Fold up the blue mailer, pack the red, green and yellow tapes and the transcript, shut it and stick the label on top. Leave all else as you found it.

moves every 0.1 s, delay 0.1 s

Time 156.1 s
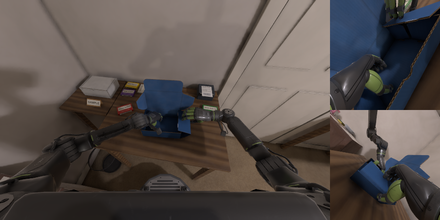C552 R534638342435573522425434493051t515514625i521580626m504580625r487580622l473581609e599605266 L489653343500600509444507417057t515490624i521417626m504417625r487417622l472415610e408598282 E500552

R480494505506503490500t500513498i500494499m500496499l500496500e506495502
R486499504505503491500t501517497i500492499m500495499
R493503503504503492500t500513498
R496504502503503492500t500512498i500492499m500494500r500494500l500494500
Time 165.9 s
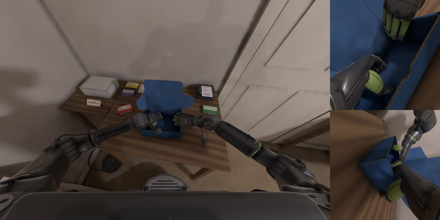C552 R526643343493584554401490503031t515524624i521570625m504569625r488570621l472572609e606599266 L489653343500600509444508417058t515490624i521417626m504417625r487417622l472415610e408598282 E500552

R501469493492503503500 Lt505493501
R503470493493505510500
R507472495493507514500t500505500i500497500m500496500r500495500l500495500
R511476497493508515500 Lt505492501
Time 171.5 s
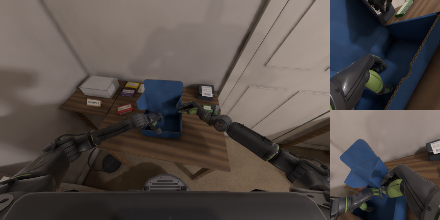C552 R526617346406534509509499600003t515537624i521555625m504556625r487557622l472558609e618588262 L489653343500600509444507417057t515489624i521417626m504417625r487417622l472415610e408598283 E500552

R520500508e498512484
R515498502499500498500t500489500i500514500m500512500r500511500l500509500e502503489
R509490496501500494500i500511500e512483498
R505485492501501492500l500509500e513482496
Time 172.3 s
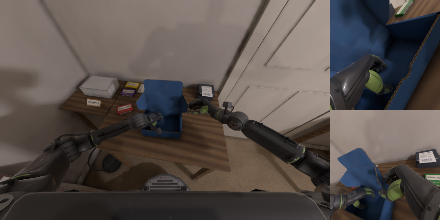C552 R536610343413547512512496599026t515527624i521568626m504567625r487568622l473570609e622585254 L489653343500600509444507417057t515489624i521417626m504417625r487417622l472415610e408598283 E500552

R499471492503503482500 Lt506492500
R492471498503503482500m500502500
R486471503503503482500 Lt506492500
R481473507503503482500
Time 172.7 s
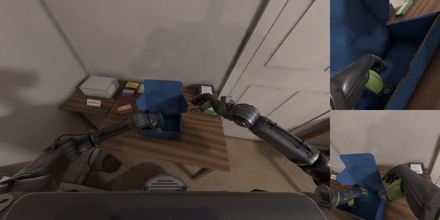C552 R536598339429568520515487598030t515524624i521569625m504570625r487570622l473572609e622585255 L489653343500600509444508417057t515489624i521417626m504417625r487417622l472415610e408598283 E500552

R477474510503503482500
R476474512503503482500
R475474512503503482500
R475474512503504482500
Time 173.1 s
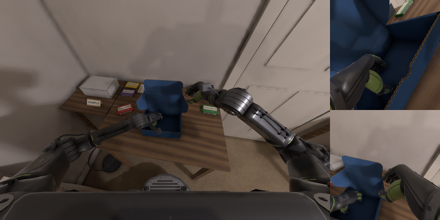C552 R528586343451583527515478596031t515524624i521570625m504570625r487571622l473573609e610588276 L489653343500600509444507417057t515489624i521417626m504417625r487417622l472415610e408598283 E500552

R475474512503504482500
R477477514503504482500
R478482518503503481500
R479489522503503482500e465471529
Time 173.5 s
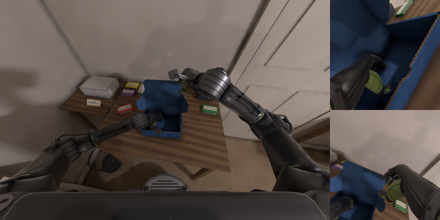C552 R517574349480592534513468594031t515524624i521570625m504570625r487571622l473573609e586577302 L489653343500600509444507417057t515489624i521417626m504417625r487417622l472415610e408598282 E500552

R481495527503503483500
R486499525503503486500
R494501513
hold
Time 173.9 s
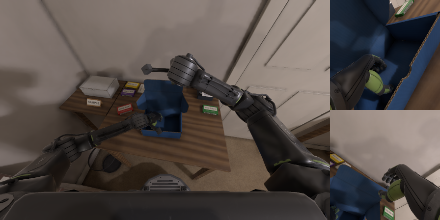C552 R511572358502593537509463592031t515524624i521570625m504570625r487571622l473573609e577569309 L490653343500600509444507417057t515489624i521417626m504417625r487417622l472415610e408598282 E500552

R502500500500500500500
Lt505492501
hold
R500502501t500505500i500495500m500490500r500489500l500490500 Lt505491501
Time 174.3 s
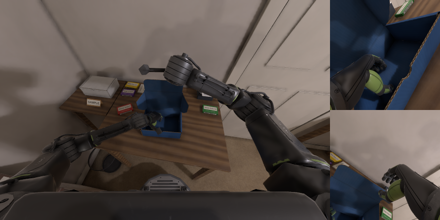C552 R511572359504593538509462592031t515524624i521570625m504570625r487571622l473573609e576569309 L489653343500600509444508417057t515490624i521417626m504417625r487417622l472415610e408598282 E500552

R500507501
R500511501t500505500i500494500m500495500r500494500l500495500
R501512501t500504500i500494500m500497500r500498500l500497500
R501512501t500504500
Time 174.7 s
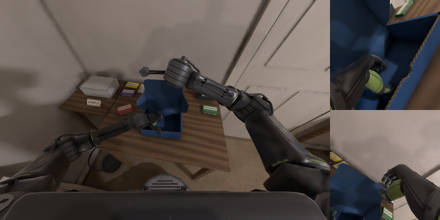C552 R510575359504593538509462592019t515529624i521565626m504561625r487561622l473564609e576570309 L490653343500600509444507417057t515489625i521417626m504417625r487417622l472415610e408598282 E500552

R501512501t500504500
R501511501t500503499i499498499r500497500l500498500
R500512501t500507498i499495498m500497499r500499500l500499500
R500510502t500508498i500495499l500501500
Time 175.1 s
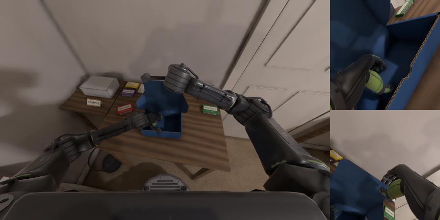C552 R511580359504593538509462592012t515533624i521560625m504560625r487560622l472562609e577573307 L490653343500600509444507417057t515489625i521417626m504417625r487417622l472415610e408598282 E500552

Rt500507498i500496499l500501500 Lt504491500
Rt501505498i500497499
Rt500493502i500503501m500497501r500494500l500495500
hold
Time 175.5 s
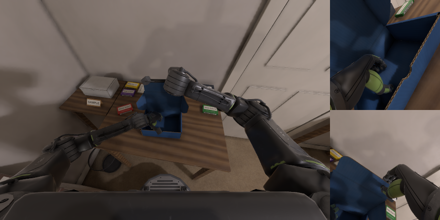C552 R510583359504593538509462592002t516540622i521556624m504557624r487559622l473562609e577575307 L490653343500600509444507417057t515489625i521417626m504417625r487417622l472415610e408598282 E500552

Rm500496501r500494499l500495500
R501500500t500499500m500497500l500495500
Rt501511497i500495498m500498498r500497500l500496500 Lt504492500
Rt502523492i499488496m501495497l500497500
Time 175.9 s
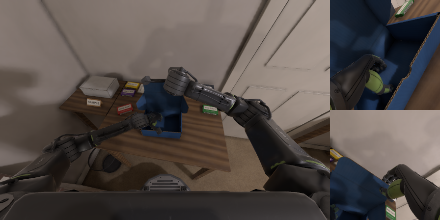C552 R511583359504593538509462592007t515534624i521559625m504553625r487553621l472555609e578575307 L490653343500600509444507417057t515489625i521417626m504417625r487417622l472415610e408598282 E500552

Rt503530487i499485494m501494496
Rr501494497l501496499
Rm500493497r501493497
hold
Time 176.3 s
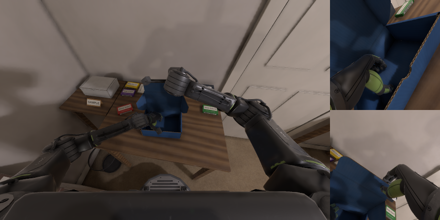C552 R511583359504593537508462592000t516539623i520552623m505552624r487552622l472556610e578575307 L490653343500600509445507417057t515489624i521417626m504417625r487417622l472415610e408598282 E500552

hold
Rl501496499
hold
Rr502493497
R501499502
hold
Rr501494497l502496499
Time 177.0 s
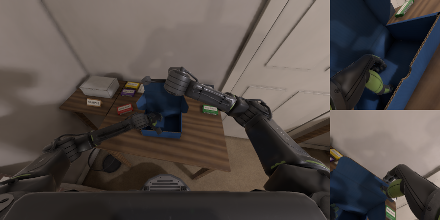C552 R511583359504593537508462592000t516539623i520552623m504552624r488552622l472555610e578575307 L490653343500600509445507417057t515489624i521417626m504417625r487417622l472415610e408598282 E500552

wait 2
R500501492508501500500l501495498
R499503484516501499500
R499504483518501499500e506508494
R500506487518501499500e505506495
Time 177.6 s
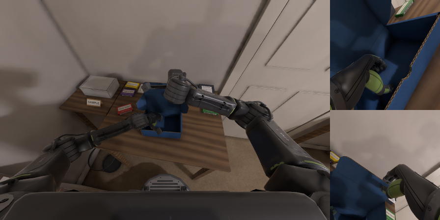C552 R510583355505586551507449585000t516538623i520552623m504552624r487552622l472555610e580578305 L490653343500600509445507417057t515489624i521417626m504417625r487417622l472415610e408598282 E500552

R500507490518501499500
R500508491518501499500
R500509494516501499500
R500509496513501499500
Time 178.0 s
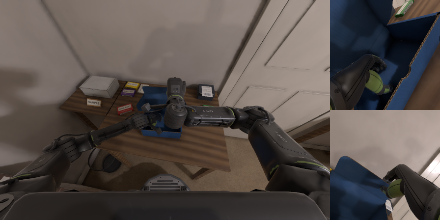C552 R510584351507569572506427568000t516539623i520552623m504552624r487552622l471556610e582581303 L490653343500600509444508417057t515489624i521417626m504417625r487417622l472415610e408598283 E500552

R500510498512501499500
R500510498512501500500e499513493
R500510498513501500500e498519489 Lt505493501
R500510499513502500500e498523486
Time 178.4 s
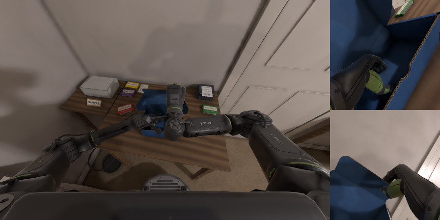C552 R510586349507553584504415553000t515539623i520552623m504552625r487552622l471556610e582586300 L490653343500600509445508417057t514489624i521417626m504417625r487417622l472415610e408598283 E500552

R500512499513502500500e498523485
R500513498514501500500e499522484 Lt506493500
R500513497515501499500e499521484
R500514497514501499500e498516488
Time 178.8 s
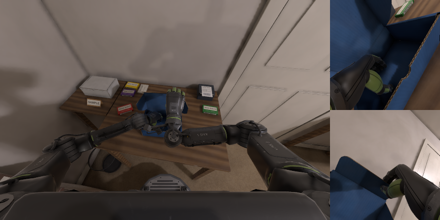C552 R509589347509534594503406534000t515539623i520552623m504552625r487552622l472556610e582595293 L490653343500600509445508417057t515489624i521417626m504417625r487417622l472415610e408599283 E500552

R500516498508500500500
R500518498
R500518499
R500518501499501501500i500489496m501491495l502498499
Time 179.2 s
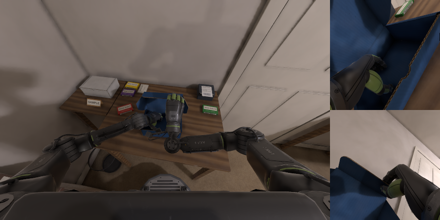C552 R509593345509523597501403523000t516539623i520552623m504552624r487552622l472553609e581598291 L490653343500600509444508417056t515489624i521417626m504417625r487417622l472415610e408598283 E500552

R500517503
R501517504t502520492i499492497m500493497r501496498l501500500 Lt506494501
R500518502497500501500t500507498i499498499m500498500r500499500l499500500
R500521500494500501500t500500499i499502500m499501501r500502500l499501500
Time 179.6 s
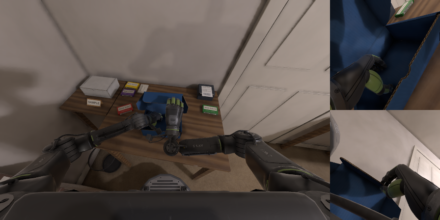C552 R509599345509523597502403523000t516538624i521551623m504552624r488551621l474551608e580601288 L490653343500600509444508417057t515489624i521417626m504417625r487417622l472415610e408598283 E500552

R500525500490501501500t500499499i500504500m500502500r500504500l499503500e498505496
R500528501487501501500t500502499i500499499m500497499r500500499l499501500
R501525504486500501500t500503499i500500499m500496498r500501500l499503500
R502522507485500501500t500497499i500508500m501503497r500513500l499513501
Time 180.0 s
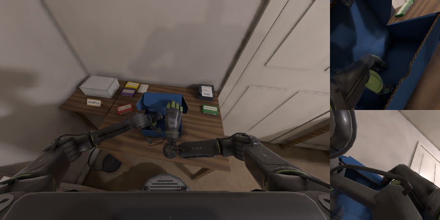C552 R509607343509532594504405532013t515531624i521557624m503563628r488554622l473553608e580602287 L490653343500600509445508417057t515489625i521417626m504417625r487417622l472415610e408598283 E500552

R502517511487500501500t500481500i500524502m501522499r500525500l499522502
R502512513491500501500t500479501m501521498r500522500l500524501 Lt506494500
R501508511495500500500i500514501m501517498
R500502505497500500500t500497500i500501500m500506498r500502500l501505499
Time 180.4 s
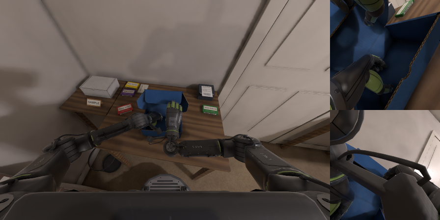C552 R510615347508549587505413548046t515517624i521577625m505579624r487577622l472577610e580603286 L490653343500600509444508417057t515489624i521417626m504417625r487417622l472415610e408598283 E500552

R499491492495500501500t500495500i500505500m499504501r500505500l501507499
R499479482492500501500i500505500m499501502r500505500e502496503
R499470482489500501500t500493500i500509499m500502501r500507500l500507500e500493507
R499468490488500501500
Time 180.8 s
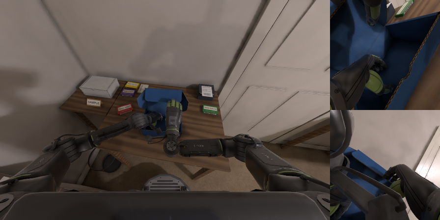C552 R509610342508556582506417556058t515511624i521583625m504585625r487583622l473585609e581601287 L489653343500600509444508417057t515489624i521417626m504417625r487417622l472415610e408598283 E500552

R500479496492500500500i500504500m500501500
Ri500499500
hold
hold
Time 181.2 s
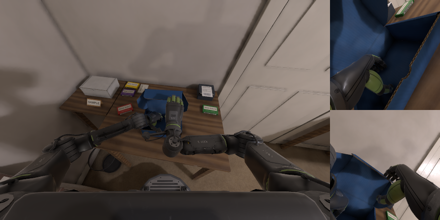C552 R509603339507564576506423564064t515508624i521587625m504586625r487586622l472588609e581600288 L490653343500600509444508417057t515489624i521417626m504417625r487417622l472415610e408598282 E500552

Lt505494501
hold
R500501502
hold
Ri500499501
R500501501m500499501
hold
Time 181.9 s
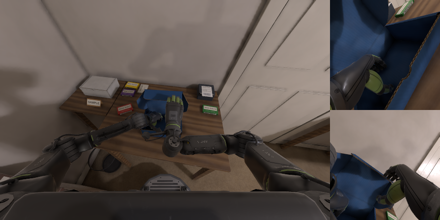C552 R509603339507564577506423564063t515508624i521586625m504586625r487586622l472588609e580601288 L490653343500600509444508417057t515489624i521417626m504417625r487417622l472415610e408598283 E500552

Ri500499500
Ri500499500
R502492505497498499500t500495500i500505500m500506500r500505500l501503499 L498510498
R504477511492493496500i501506500 L498501497t505493501
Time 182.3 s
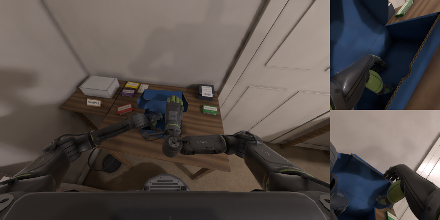C552 R509603339507564577506423564063t515508624i521586626m504585626r487586622l472588609e580601288 L490653343500600509444508417057t515490624i521417626m504417625r487417622l472415610e408598283 E500552

R506465514489489494500i500504500m500505499r500504500e517471517 L499485497
R507462513489488493500m500501499l500501500e519466518 L501464496t503497500
R511466510489488493500t500494500i500505500m500505500r500506500l499505498 L499452489t497506500i500497500m500497500r500497500l500497500
R518477506489488494500m500505500l499506498 L495456479t496508499
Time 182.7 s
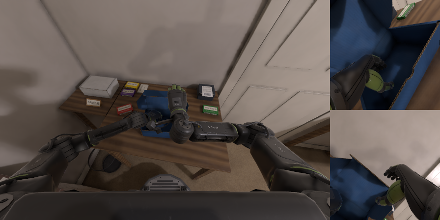C553 R511589344503575566488435575073t515503624i521591626m504591625r487591622l473592608e589587294 L489643340501599510445509417051t520483625i521417626m504417625r487416622l472415610e404595281 E500552

R527487505489488494500 L490465470t496514499i500491500m500491500r500491500l500492498
R534495505488488493500 L484476463t498515499i500488500m500488500r500488500l500490496
R538500504488488494500 L474487467499496500500
R538502503488488494500 L461494482498489500500
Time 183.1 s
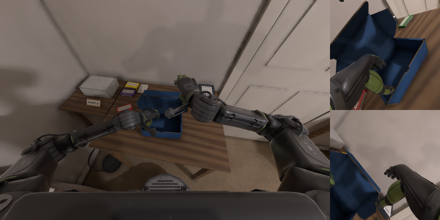C553 R522585346500584554470449581083t515497624i521596626m504596625r487596622l472597606e603577291 L484630329501599511445510417074t516497625i521408626m504408625r487407622l472406608e397592278 E500552

R538503503488488494500e537470473 L452498493498485499500
R537503503488489494500e530471475 L449500498499485499500
R535506501489489494500 L449500502499485499500
R532511498489489494500 L450500505498484500500
